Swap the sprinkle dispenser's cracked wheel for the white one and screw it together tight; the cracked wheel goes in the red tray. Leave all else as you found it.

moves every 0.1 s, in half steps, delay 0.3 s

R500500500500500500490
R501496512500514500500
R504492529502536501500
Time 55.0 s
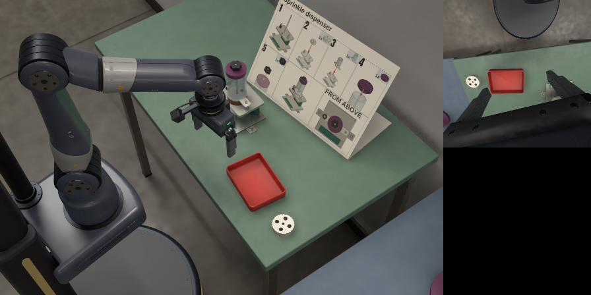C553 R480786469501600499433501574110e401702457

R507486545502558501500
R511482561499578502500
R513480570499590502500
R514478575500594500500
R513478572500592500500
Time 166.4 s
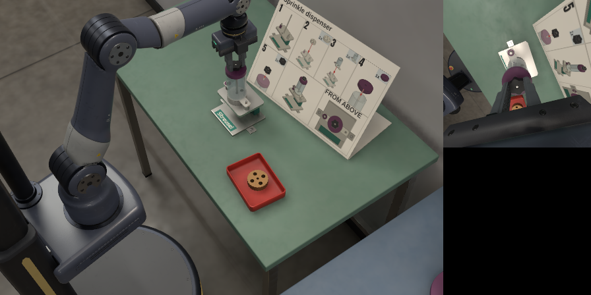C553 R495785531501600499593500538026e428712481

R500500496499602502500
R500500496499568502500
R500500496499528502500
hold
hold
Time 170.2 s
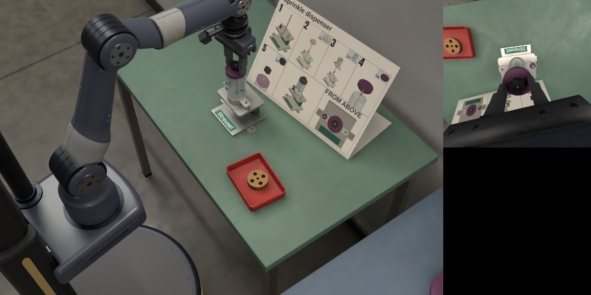C553 R495786530500600500426500568041e429712481

R500500500501396498500
R501500498501394498500
R499498497500394500500
R498498499502396501500
R498498499502396501500
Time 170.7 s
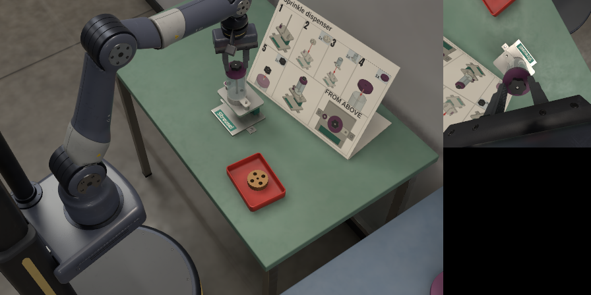C553 R495786530500600500404501473041e428712481

R499500497501394498500
R501500498501416498500
R498498499500458500500
hold
hold
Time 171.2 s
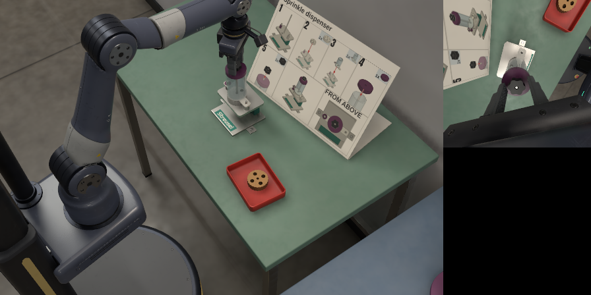C553 R495786530500600500469500405041e429712481

hold
R501498498500500500460
hold
hold
hold
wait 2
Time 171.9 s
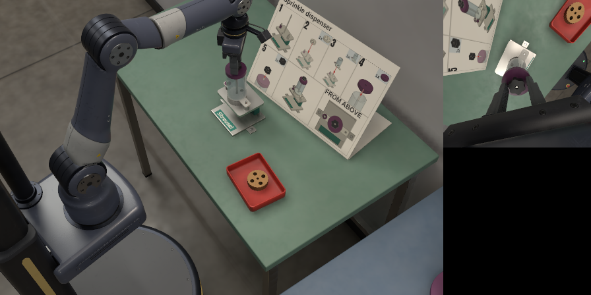C553 R495785530500600500480500402032e429712481

R499500497500520500500
R499500497500562500500
R499500497500594500500
R499500497500604500500
R499500497500604500500
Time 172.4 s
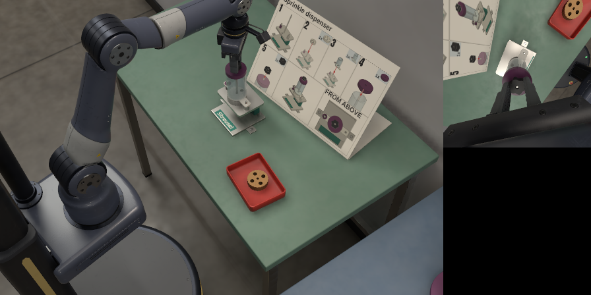C553 R495785531500600500467500405026e429712481

R499500497497604501500
R499500497497606501500
R499500497497606501500
R499500497499606502500
R499500497499604502500
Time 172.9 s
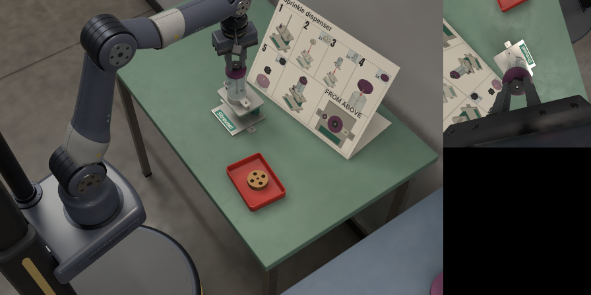C553 R495785530501600501403501475026e428712481

R499500497498604504500
R499500497498606504500
R499500497498606504500
R500500496499606502500
R500500496499606502500
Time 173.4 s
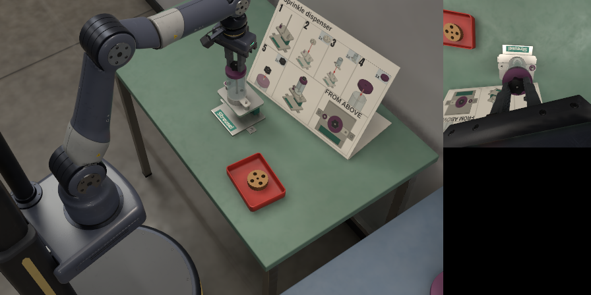C553 R495785531501600500427501568026e428712481

R500500496499606502500
R500500496499606502500
R500500496501604503500
R500500496501604503500
R500500496501604503500
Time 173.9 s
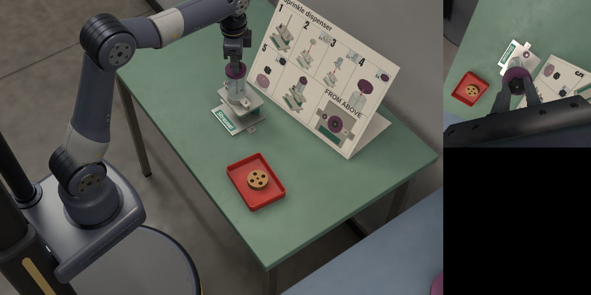C553 R495785531501600500529500596026e428712481

R500500496501606503500
R500500496499608502500
R500500496499596502500
R500500496499566502500
R500500496499546502500
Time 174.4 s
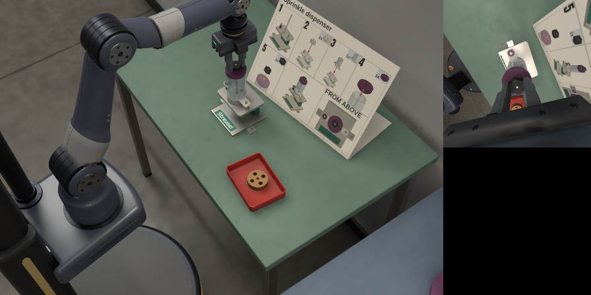C553 R495785531501600500593499537026e428712481

R499498497500482500500
hold
hold
hold
hold
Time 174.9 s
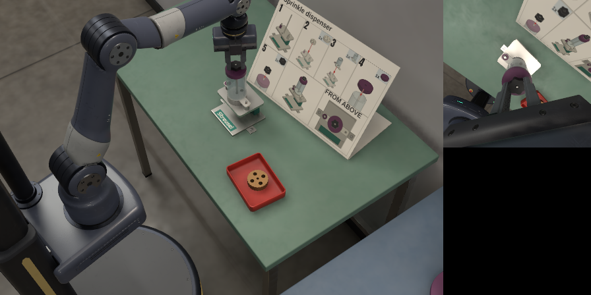C553 R495786531501600500600500509026e428712481

R499496497500496500540
R499494497500496500540
R499494497500496500540
R500494500500498500540
R500478500500500500534
R498458499
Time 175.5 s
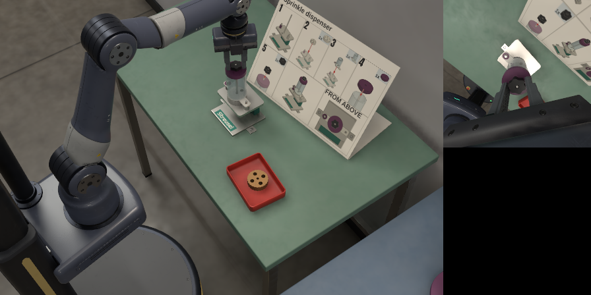C553 R495785530500600499599500511041e428712481

R490434493
R484418488
R479416484
R478424481
R481444484
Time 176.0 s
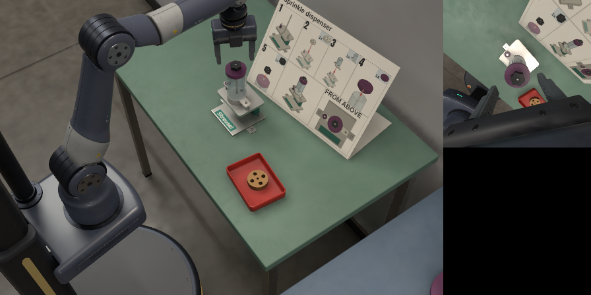C553 R494776530501600499599500511079e427711480

R487464490
R494482495
R497494496
hold
hold
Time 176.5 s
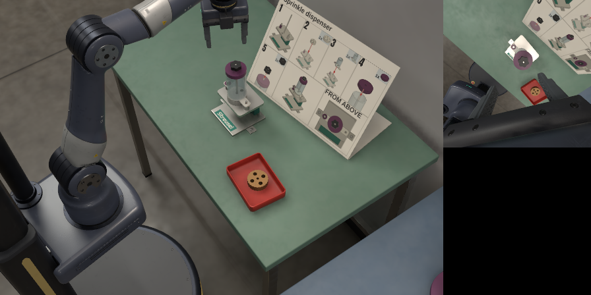C553 R489759526501600499599499511079e422708477

hold
hold
hold
hold
hold
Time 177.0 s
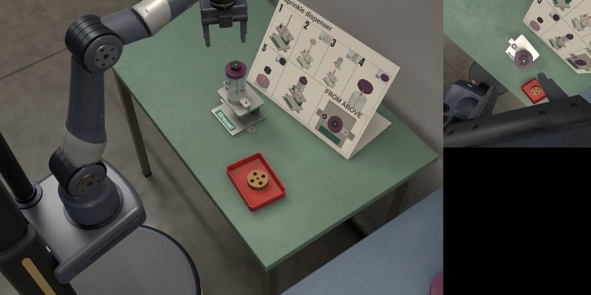C553 R489758526500600499599500511079e422708477

hold
hold
hold
